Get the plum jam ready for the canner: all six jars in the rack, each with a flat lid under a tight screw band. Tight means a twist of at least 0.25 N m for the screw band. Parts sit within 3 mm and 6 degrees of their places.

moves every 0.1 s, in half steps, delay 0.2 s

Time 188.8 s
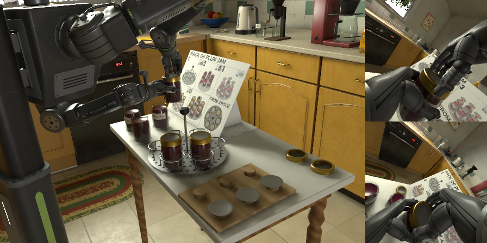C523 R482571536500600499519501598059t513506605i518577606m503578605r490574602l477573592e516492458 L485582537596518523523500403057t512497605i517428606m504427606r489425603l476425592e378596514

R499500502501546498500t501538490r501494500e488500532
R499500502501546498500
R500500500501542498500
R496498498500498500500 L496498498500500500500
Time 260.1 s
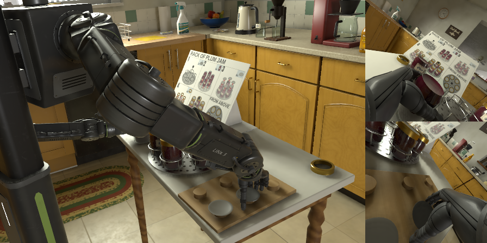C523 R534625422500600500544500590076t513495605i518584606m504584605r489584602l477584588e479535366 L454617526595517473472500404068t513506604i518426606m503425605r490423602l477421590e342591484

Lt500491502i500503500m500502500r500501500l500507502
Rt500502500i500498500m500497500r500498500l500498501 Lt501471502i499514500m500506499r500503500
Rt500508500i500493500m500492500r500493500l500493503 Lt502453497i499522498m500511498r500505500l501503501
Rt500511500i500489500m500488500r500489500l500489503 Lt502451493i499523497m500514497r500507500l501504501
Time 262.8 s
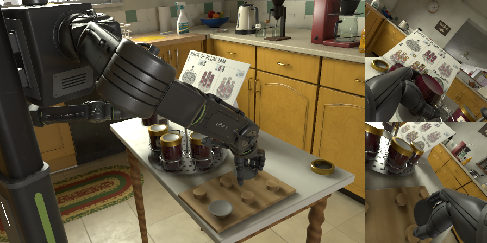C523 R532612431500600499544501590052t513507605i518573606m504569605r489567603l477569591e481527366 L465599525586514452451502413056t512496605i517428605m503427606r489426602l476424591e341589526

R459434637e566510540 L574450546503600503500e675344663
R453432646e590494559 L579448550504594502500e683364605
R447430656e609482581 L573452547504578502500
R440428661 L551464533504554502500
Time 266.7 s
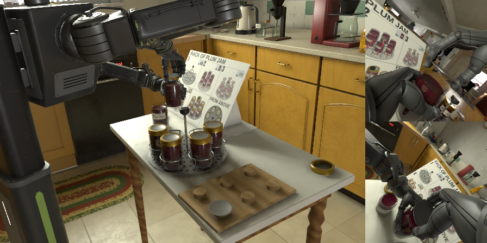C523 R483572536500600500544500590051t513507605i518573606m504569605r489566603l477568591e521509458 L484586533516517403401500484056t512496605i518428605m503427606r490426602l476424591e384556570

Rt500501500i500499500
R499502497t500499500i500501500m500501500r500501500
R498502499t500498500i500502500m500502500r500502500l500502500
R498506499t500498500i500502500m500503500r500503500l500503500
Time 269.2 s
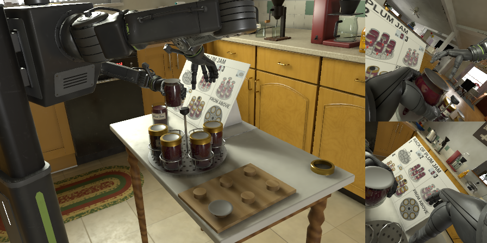C523 R513575515500600501560500580081t513493604i518586605m504586605r489586603l477585587e524512429 L484586533516517403401500484056t513496605i517428605m503427606r490426603l476424591e384556570

R650546389498548499500
R650546389498550499500
R651548392499552497500e481516450
R651550392499552497500e487514466 Lt499461494l501506502
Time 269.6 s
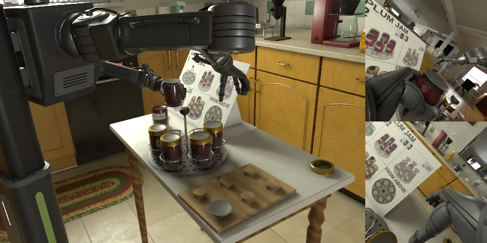C523 R536582498499600500577501563081t513493604i518586605m504586605r489586603l477585587e521518411 L484586533516517403401500483056t513496605i517428605m503427606r490426603l476424591e384556570

R650552393499550497500e495510482
R650556393499550497500e501510498
R648558397499546497500e506510516 L497496501
R647564399499544497500e514510532 Lr500508499l501505501
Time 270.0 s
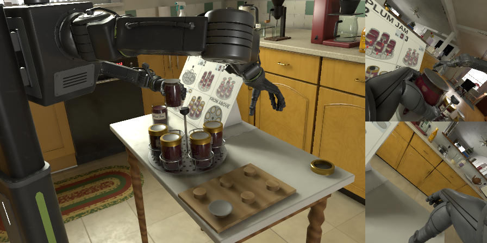C523 R560591482499600500591501540081t513493604i518586605m504586605r489586603l477585587e518520404 L484586533516517403401500483056t513496605i517428605m503427606r490426603l476424591e384556570

R644572402499540497500e519520550
R636582409499536497500e522534564
R608588428500528496500
R576588451500520496500
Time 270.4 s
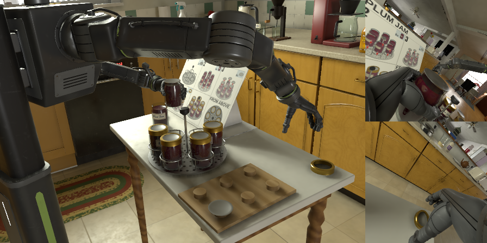C523 R583602466498600500598502518081t513493604i518586605m504586605r489586603l477585587e520522406 L484586533516517403401500483056t512496605i517428605m503427606r489426602l476424591e384556570

R540564474
R517536490
hold
R499502502501502498500
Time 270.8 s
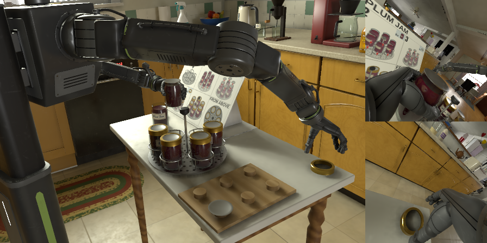C523 R595614458499600500600501508081t513493604i518586605m504586605r489586603l477585587e522528416 L484586533516517403401500483056t512496605i517428605m503427606r489426602l476424591e384556570

hold
hold
R497518503
R496538505
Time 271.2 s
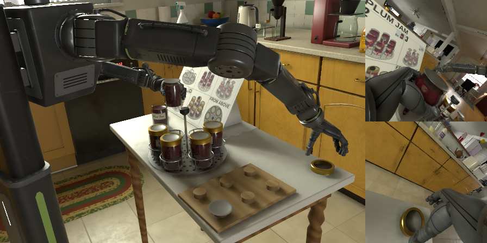C523 R596615458499600500600501507081t513493604i518586605m504586605r489586603l477585587e522530417 L484586533516517403401500484056t512496605i517428605m503427606r489426602l476424591e384556570

R496552505
R496554505501500498500
R497546503
R496536500
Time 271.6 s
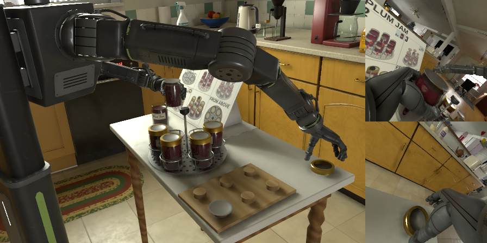C523 R596621459499600500600501507081t513493604i518586605m504586605r489586603l477585587e523532420 L484586533516517403401500484056t512496605i517428605m503427606r489426602l476424591e384556570

R496522500
hold
hold
hold
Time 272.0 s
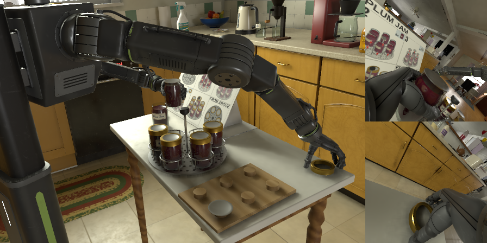C523 R596627459500600500600500507081t513493604i518586605m504586605r489586603l477585587e523536424 L484586533516517403401500484056t512496605i517428605m503427606r489426602l476424591e384556570

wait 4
R496496500
hold
hold
Rt500504500i500498500m500498500r500499500l500485505
Rt500507500i500496500m500495500r500496499l500483505
Ri500495500l500486503
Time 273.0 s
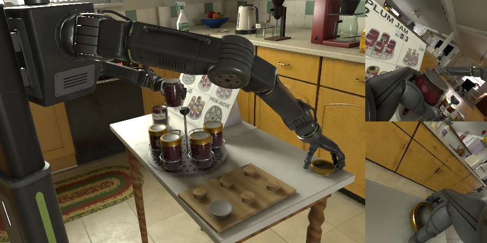C523 R596627459500600500600500507081t513493604i518586605m504586605r489586603l477585587e523537424 L484586533516517403401500484056t512496605i517428605m503427606r489426602l476424591e384556570

Rt499506500i500495500m500495500r500496500l500492501
Rt499506500i500495500m500495500r500494500l500494500
Rt500507500i500495500m500495500l500494500
Rt500506500i500495500m500495500r500495500l500495500
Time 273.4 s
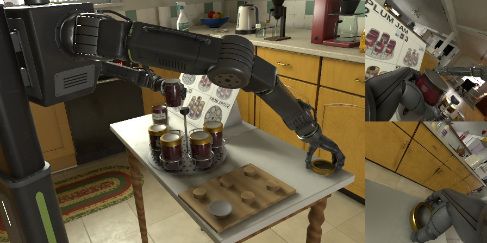C523 R596627459500600500600500507068t513500604i518580605m504581605r489582602l477568592e523537424 L484586533516517403401500484056t512496605i517428605m503427606r489426602l476424591e384556570

Rt500502500i499500500m500499500r500495500l500501501
Rt500509501i500497501m500498500l500512500
Rt500517500i500493501m500497500
Rt501521499i500490501m500495500r500497500
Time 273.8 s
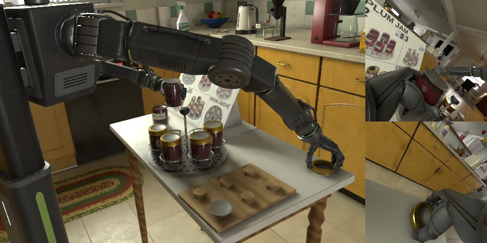C523 R596627459500600500600500507062t513503604i518577605m504578605r489575602l476562592e523537424 L484586533516517403401500484056t512496605i517428605m503427606r489426602l476424591e384556570

Ri500491500m500494500
hold
Rt500519499r501497500
Ri499491500
hold
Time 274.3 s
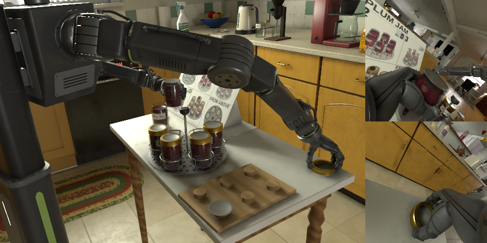C523 R596627459500600500600500507060t513505605i518577606m503579605r489574602l476574592e523537424 L484586533516517403401500484056t512496605i517428605m503427606r489426602l476424591e384556570

hold
R496478500
R494460499
R488442503498498499500e501462472
R478428510498490499500e501454463
R454412530498472499500t499518498
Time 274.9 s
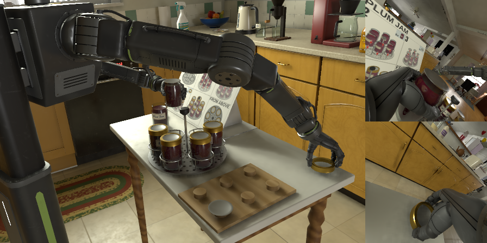C523 R596624459500600500600500507060t513505605i518577606m503579605r489574602l476574592e523535423 L484586533516517403401500484056t512496605i517428605m503427606r489426602l476424591e384556570

R427396547499448497500
R399390565499424497500
R381390577500406496500
R371400585500394496500
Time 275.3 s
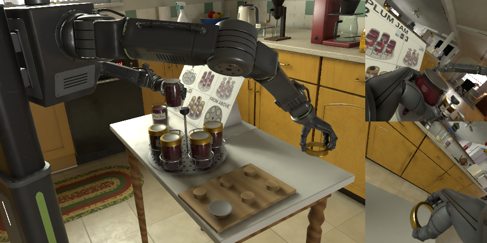C523 R589611464501600499597499522060t513505605i518577605m503579605r489574602l476574592e522528414 L484586533516517403401500484056t512496605i517428605m503427606r489426602l476424591e384556570

R367408588501384494500
R370418587501380494500
R373426586502378495500
R376434583502378495500
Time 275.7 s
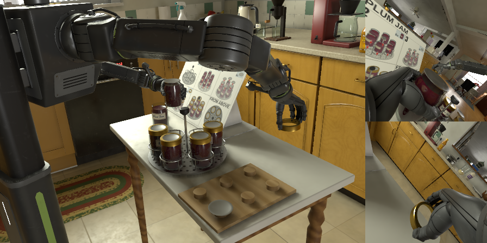C523 R570596476504600499571497570060t512505604i518577605m503579605r489574602l476574592e517523401 L484586533516517403401500484056t512496605i517428605m503427606r489426602l476424591e384556570

R379438582504378495500
R379442582506376496500e520488535
R379444582508376497500e524486554
R379446582510376498500e529484572
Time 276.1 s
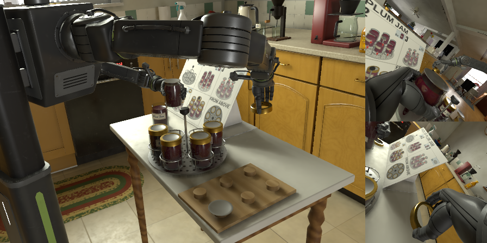C523 R552587489507600503515496599060t512505604i518577605m503579605r489574602l476574592e516521399 L484586533516517403401500484056t512496605i517428605m503427606r489426602l476424591e384556570

R378448584509376500500e535482590
R375450585508378501500
R372450588508378501500
R366452590507378503500
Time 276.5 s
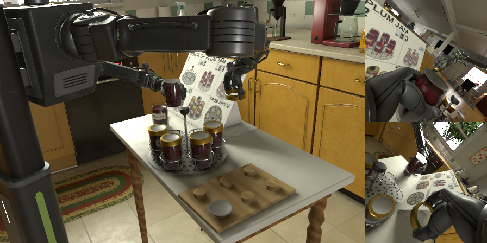C523 R534579501504599510452494588060t512505604i518577605m503579605r489574602l476574592e520519408 L484586533516517403401500484056t512496605i517428605m503427606r489426602l476424591e384556570

R360452595507378503500
R355452600507382503500e508488674
R350454602507390505500e494488683
R353460599505404504500e478486678
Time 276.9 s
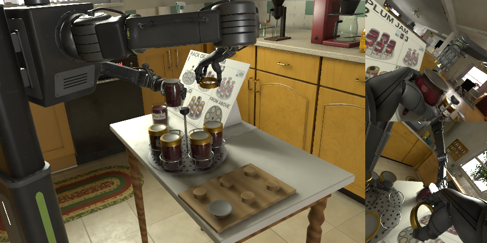C523 R514572515496599513409491541060t512505604i518577605m503579605r489574602l476574592e525517427 L484586533516517403401500484056t512496605i517428605m503427606r489426602l476424591e384556570

R363468593505422504500e468496663
R393486569503448503500e468498622
R427502547e475504581
R460510522502488501500e486506542
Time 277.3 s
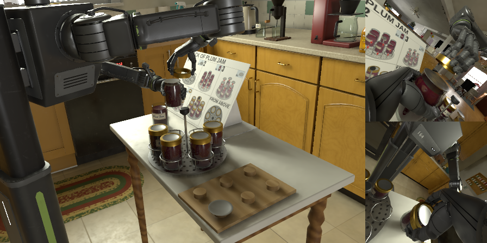C523 R492566530488599511401489492060t512505604i518577605m503579605r489574602l476574592e523515454 L484586533516517403401500484056t512496605i517428605m503427606r489426602l476424591e384556570

Re494508519
hold
hold
hold
